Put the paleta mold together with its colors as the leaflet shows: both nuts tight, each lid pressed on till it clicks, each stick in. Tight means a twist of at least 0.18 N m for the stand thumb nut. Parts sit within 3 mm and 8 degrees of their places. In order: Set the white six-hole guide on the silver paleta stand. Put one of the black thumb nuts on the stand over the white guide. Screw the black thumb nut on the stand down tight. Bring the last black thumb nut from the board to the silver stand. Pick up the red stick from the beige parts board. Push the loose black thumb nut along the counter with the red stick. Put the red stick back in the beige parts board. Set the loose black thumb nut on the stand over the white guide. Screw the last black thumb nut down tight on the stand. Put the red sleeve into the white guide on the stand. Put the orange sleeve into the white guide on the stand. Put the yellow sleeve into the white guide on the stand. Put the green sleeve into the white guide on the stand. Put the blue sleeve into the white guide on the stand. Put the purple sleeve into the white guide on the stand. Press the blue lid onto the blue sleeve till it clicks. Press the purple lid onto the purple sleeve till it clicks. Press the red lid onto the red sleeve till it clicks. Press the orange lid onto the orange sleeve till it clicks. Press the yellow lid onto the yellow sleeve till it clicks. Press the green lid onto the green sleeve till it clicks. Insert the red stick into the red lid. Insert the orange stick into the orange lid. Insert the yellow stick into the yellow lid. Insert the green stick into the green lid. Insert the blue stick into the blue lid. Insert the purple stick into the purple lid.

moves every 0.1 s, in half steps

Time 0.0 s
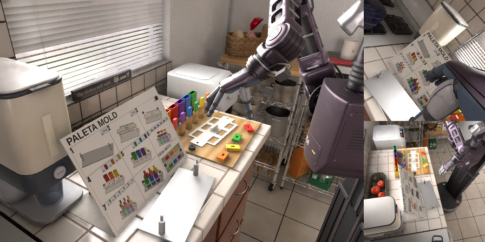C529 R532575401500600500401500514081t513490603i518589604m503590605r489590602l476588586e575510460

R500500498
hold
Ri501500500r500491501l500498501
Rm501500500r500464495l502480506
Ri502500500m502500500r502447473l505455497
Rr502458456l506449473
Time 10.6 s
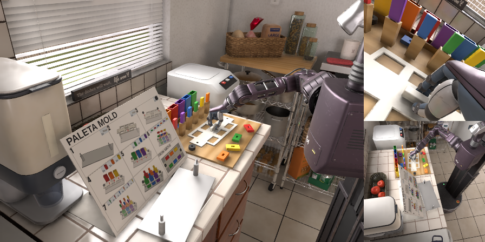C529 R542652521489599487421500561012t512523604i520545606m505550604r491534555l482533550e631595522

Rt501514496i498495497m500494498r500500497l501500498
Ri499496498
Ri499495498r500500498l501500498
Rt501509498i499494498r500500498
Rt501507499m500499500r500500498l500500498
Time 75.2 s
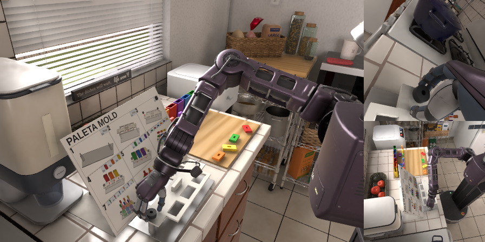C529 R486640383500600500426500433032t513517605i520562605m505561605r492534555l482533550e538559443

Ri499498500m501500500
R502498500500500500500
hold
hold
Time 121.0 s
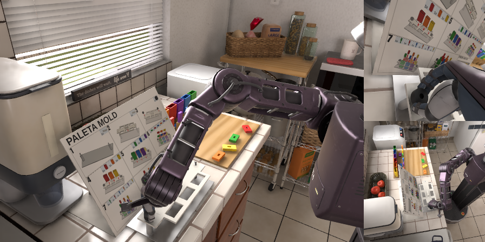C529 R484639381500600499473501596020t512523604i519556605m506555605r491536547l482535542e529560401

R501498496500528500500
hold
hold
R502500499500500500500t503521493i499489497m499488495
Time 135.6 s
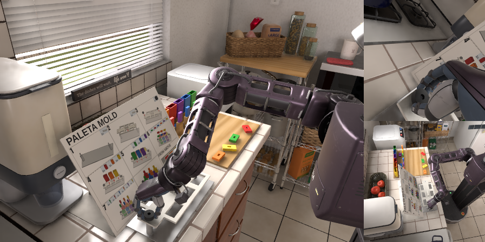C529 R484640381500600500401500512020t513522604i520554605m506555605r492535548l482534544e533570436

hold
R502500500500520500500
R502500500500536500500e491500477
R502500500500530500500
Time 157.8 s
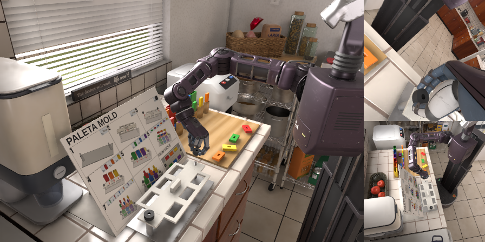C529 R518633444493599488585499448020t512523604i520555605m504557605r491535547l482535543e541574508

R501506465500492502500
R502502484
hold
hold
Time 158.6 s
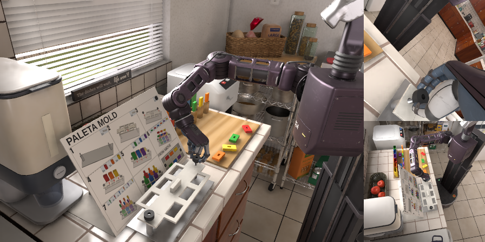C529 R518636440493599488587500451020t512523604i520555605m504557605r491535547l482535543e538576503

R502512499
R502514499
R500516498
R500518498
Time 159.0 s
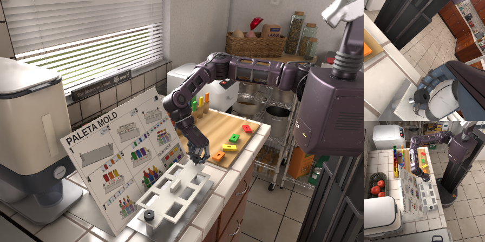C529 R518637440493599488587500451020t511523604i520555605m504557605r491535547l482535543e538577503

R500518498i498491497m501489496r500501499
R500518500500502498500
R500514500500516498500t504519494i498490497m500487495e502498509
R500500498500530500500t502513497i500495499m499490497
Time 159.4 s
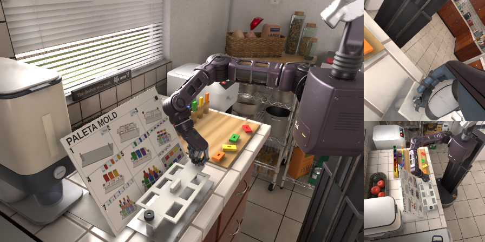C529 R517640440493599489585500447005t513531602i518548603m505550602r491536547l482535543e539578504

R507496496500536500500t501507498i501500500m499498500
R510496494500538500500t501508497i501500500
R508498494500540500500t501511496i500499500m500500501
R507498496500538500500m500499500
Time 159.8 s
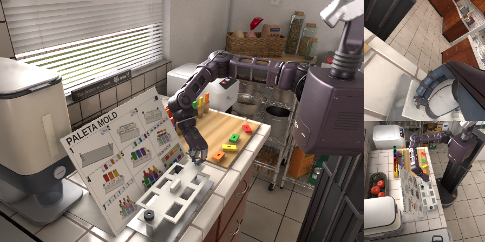C529 R517640440490599491568500426003t512532602i519547603m505548602r491536547l482535543e541576509

R507498496500524500500t502506498i500503501m500503501r500500501l500500501
Rt501493501i501511502m501510502r500498505l500499503
Rt501485502i501515502m501515502l501498506
Rt501484502i501512502m501512502r500499507l500499504
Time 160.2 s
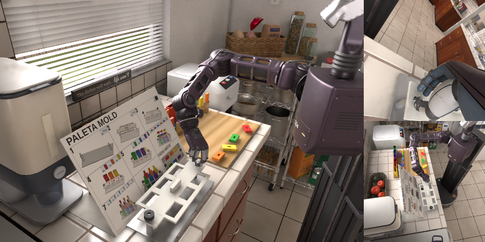C529 R518640440489599492560500420018t512526603i520556605m505556604r491534551l482534546e542576511

Rm500507501
Rt500496500i500503500r500499502l500500501
Rr500500501l501499502
hold
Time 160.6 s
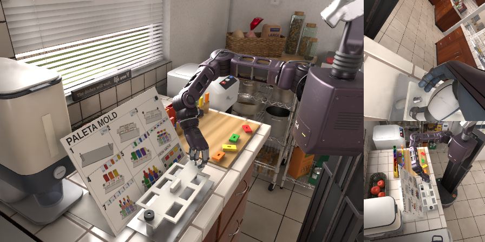C529 R518640440489599492560500420035t513516604i520563605m505563605r491534555l482533549e542576511

hold
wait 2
R502498499500500498500
R500498494509500488500
R498500491516500477500
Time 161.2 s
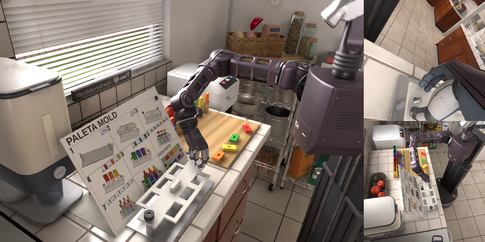C529 R518640439495600496560500420035t513516604i520563605m505563605r492534555l482532550e542576510

R498500491513500483500e482492465
R500500494506500493500
R502498499
hold
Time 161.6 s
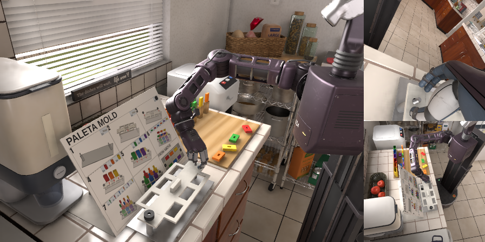C529 R518640439500600500560500420035t513516604i520563605m505563605r492534555l482532550e539575505

hold
R500480498500502500500
R501462502500506500500t500504500i500495500m500496500
R501460513500518500500t500505500i500498500m500497500
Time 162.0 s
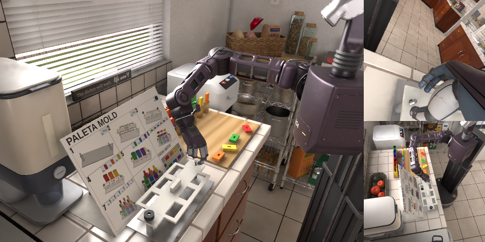C529 R518635440500600500557500418031t513518604i520561605m505561605r492534555l482532550e540573507

R499470520500530500500t500504500i500496500m500496500
R496482524500538500500t500506499i500497499m500497499
R497488522500538500500t500499500i499500500m500499500e526478537
R497490520500540500500t501506499i499497500m500496499r500500499l500501500
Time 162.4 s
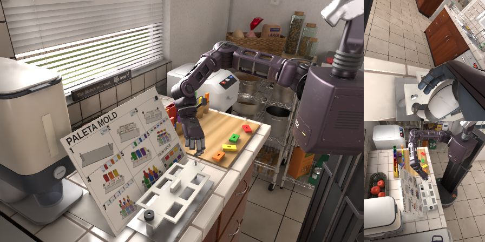C529 R517631445500600500534500406024t513522604i520559605m505558605r492534555l482532550e545569514

R499490520500540500500t500498501i500500501m500500501r501500500
R499492522500538500500m500501500r500500501
R499494522500538500500r500500501
R497494520500538500500m500501500
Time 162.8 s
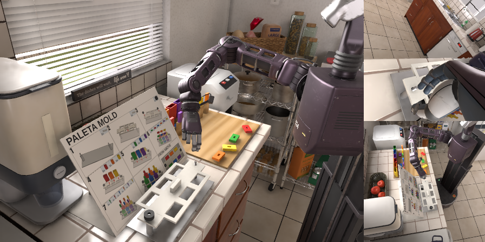C529 R516630450500600500506500400025t513521605i520558606m505558605r492534556l482533550e550565521

R497494520500538500500e524474520
R497494522502538500500e524472518
R497492522502538500500e526478521
R499492522500538500500e525490523
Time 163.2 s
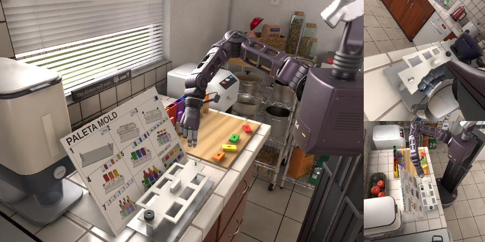C529 R515629454500600500479500402026t513520605i520558606m505559605r492534556l482533550e555561525

R499494522500538500500e525492523
R499496522500538500500e524492520
R497494520500538500500e522494518
R497492520500540500500e522496518
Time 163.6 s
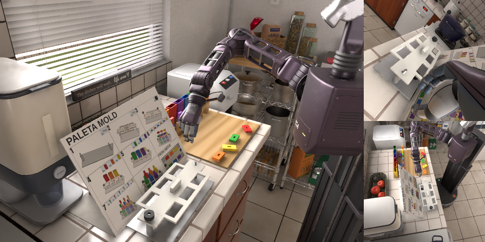C529 R514628459500600500454500411026t513520605i520558606m505559605r492534556l482533550e560559529

R497494520500540500500e522504520
R497494522500538500500e522508520
R497494522502538500500e521518522
R497494522502540500500e518522519
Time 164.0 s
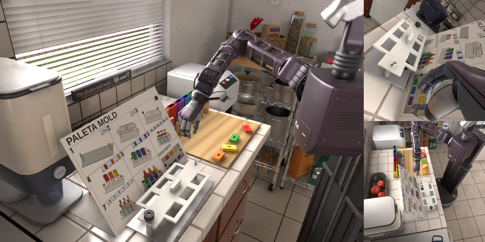C529 R514627464500600500431500428026t513520605i520558606m505559605r492534556l482533550e564561533

R497494522500540500500
R495494521500538500500
R495494519500538500500
R495494519500538500500
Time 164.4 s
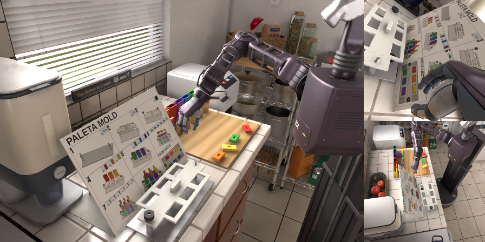C529 R512626469500600500414500449026t513520605i520558606m505559605r492534556l482533550e567563536

R497494520500540500500
R495494521502540500500
R495494521502538500500
R493494521500538500500
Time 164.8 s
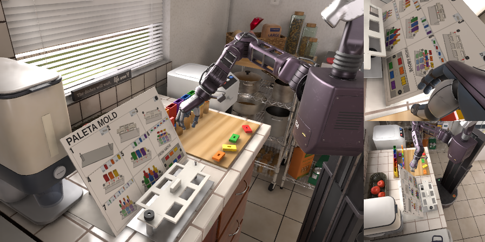C529 R511624474500600500403500475026t513520605i520558606m505559605r492534556l482533550e568564536

R493494521500538500500
R495494519500538498500e495492495
R495494519500538498500e492492492
R493494519502538500500e490492491
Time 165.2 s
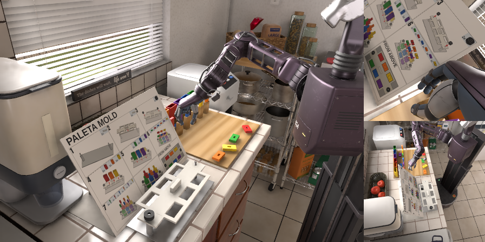C529 R510623479501600500400501502026t513520605i520558606m505559605r492534556l482533550e567563536

R491494518502538500500e488486489
R491494518502538500500e487486486
R491494518500538500500e487490486
R489494520500540500500e485484484
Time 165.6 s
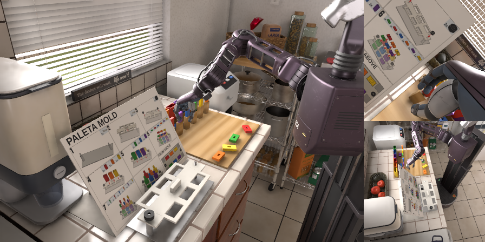C529 R508622483500600500405500530026t513520605i520558606m505559605r492534556l482533550e564561533

R487494519500538500500e484476480
R482492524502534500500e488470481
R476494529502530500500e492472484
R463498540502520500500e498486493
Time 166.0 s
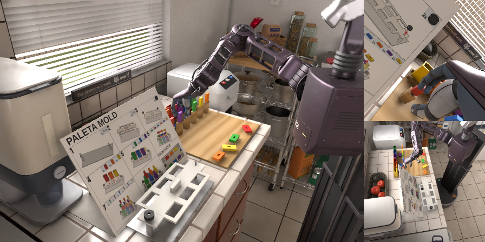C529 R503621489500600500414500551026t513520605i520558606m505559605r492534556l482533550e561555529

R453506546
R459526539500502500500
R475548525
R490550508
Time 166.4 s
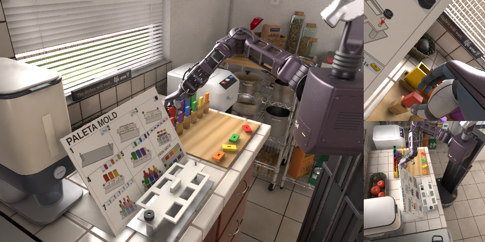C529 R496628496501600500415501553026t513520605i520558606m505559605r492534556l482533550e560558529

R498540500
R503522497
R502508499
hold
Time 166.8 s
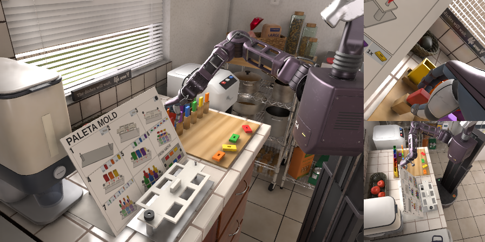C529 R495632496500600500415500553026t513520605i520558606m505559605r492534556l482533550e559561529

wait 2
Rt500506500i500494500m500495500
R500498498500498500500
Rt500506500i500493500m500495500
Rt500506500i500493500m500495500
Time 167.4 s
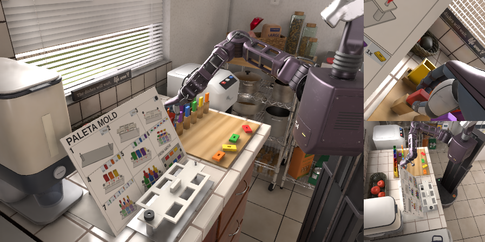C529 R495632496500600500415500552015t513526605i520552606m505554605r492534556l482533550e559562529

R500500498t500505500i500493500m500495500
R500496498t500506500i500493500m500495500
R500476498t500501499i500498499m500494500
R502450499t501509497i499494497m500497498r500500499
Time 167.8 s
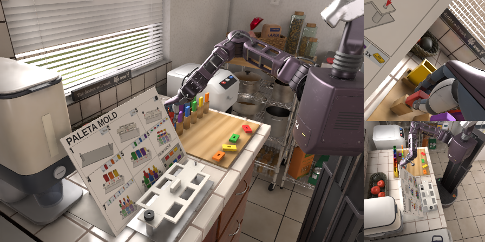C529 R495631496500600500415500552009t512527606i521548607m505550606r492534556l482533550e560561529

R503424497t502516495i498492497m500496497r500500497l500500498
R503412495500498500500t502521492i498491496m499494496
R515426483500492500500
R530452470500484500500t503519493i497489496m499492496r500500498l501500498
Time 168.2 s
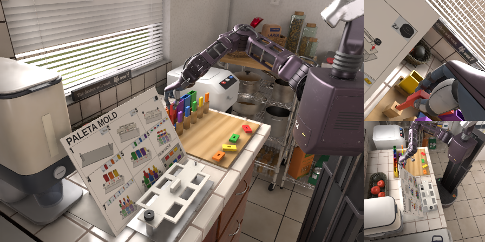C529 R496615495500600500413500550007t512529605i521548606m505550605r492534553l482533548e563555531

R538476462500472500500r500500498
R541492459500464500500r500500498l501501498e521494514
R542500457500462500500
R540502454500462500500r500500498l500500498
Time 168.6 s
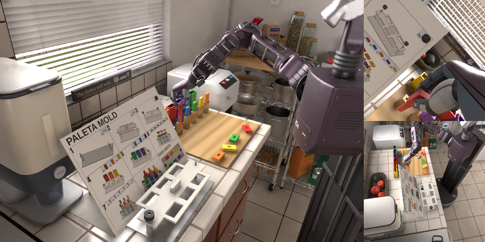C529 R504613488500600500404500529007t512529605i520548606m505550605r492534551l483534546e568553533

R533502449500460500500
R526504447500460500500
R517506442500460498500r500501498l500501499
R511504441499460498500
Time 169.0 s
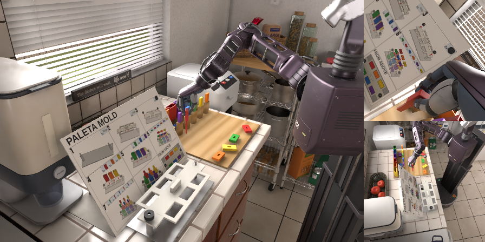C529 R510613477500600500400500501007t512529605i520548606m505550605r492534549l482534544e567554533

R505504439498462500500e482496483
R501504440500462500500e480492483
R496504441500462500500r499501499l500501499e475496477
R494504441498462500500e475496477
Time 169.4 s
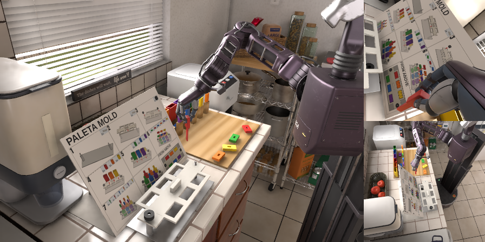C529 R510614465500600500403501474007t512529605i520548606m505550605r492535548l482535543e563553529

R492504440498460500500
R490502442500460502500
R487504443500462502500
R487504443500462500500
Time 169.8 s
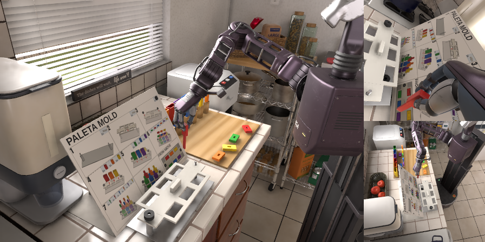C529 R507615453500600500415500448007t512529605i520548606m505550605r491535547l482536543e556552523

R485504443498460500500
R484504442498460500500
R484502442498462500500
R485502443500462502500
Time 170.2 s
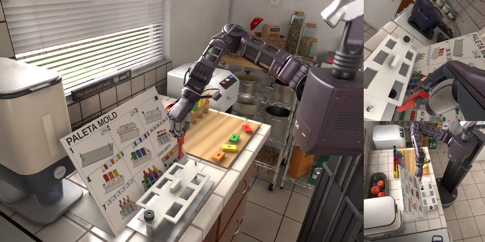C529 R504616442501600500432501426007t512529605i520548606m505550605r491535547l482536543e549554516

R484504440500462502500
R484504440500464502500e466520454
R485504447500476500500e473514458
R488502458500488500500
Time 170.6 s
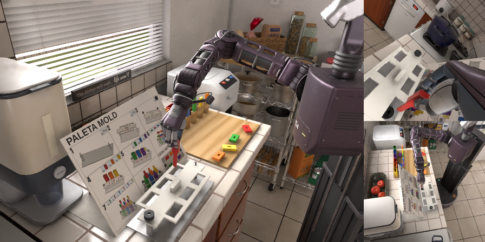C529 R500617430501600500452500413007t512529605i520548606m505550605r491535547l482536543e543557507

R496500474
R500498490500498502500
hold
hold
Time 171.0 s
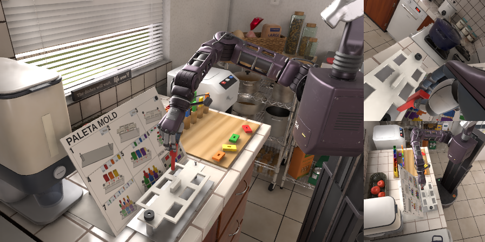C529 R499617427501600500454500411007t512529605i520548606m505550605r491535547l482536543e541558504

R502500499
R502502499498506500500
R502504499493518496500
R500512500493520496500
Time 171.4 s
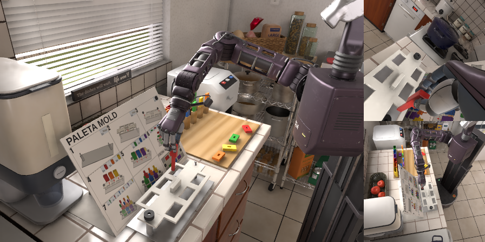C529 R499618427502600497449498414007t512529605i520548606m505550605r491535547l482536543e542558505

R502526500497512497500
R502540499
R501548496e492516492
R500546498
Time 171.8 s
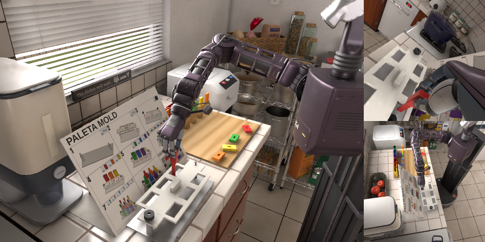C529 R499625427503600496444498417007t512529605i520548606m505550605r491535547l482536543e541561504

R502538499
R503524497502500499500
R502512499507500498500
R503504497512500495500
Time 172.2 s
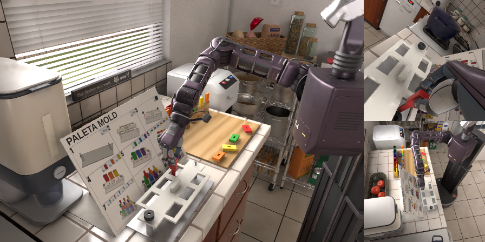C529 R499631428504600497444500417007t512529605i520548606m505550605r491535547l482536543e540563503

R503502497516500492500
R501500496519500490500
R500500498521500489500
R502502499522500487500
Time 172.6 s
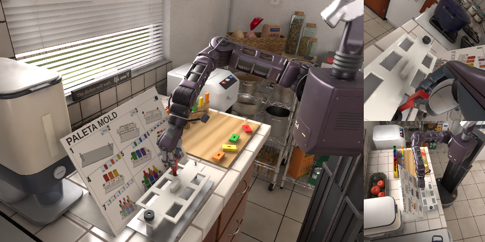C529 R499631428511599510445514418007t512529605i520548606m505550605r491535547l482536543e538562497

R502504499522500487500
R503506497523500489500
R503506497523500489500
R502506499521500489500
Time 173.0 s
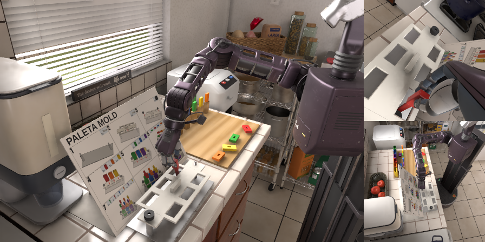C529 R500633428519595526447532422007t512529605i520548606m505550605r491535547l482536543e536561489

R502508500519500488500
R502506499514500493500
hold
hold
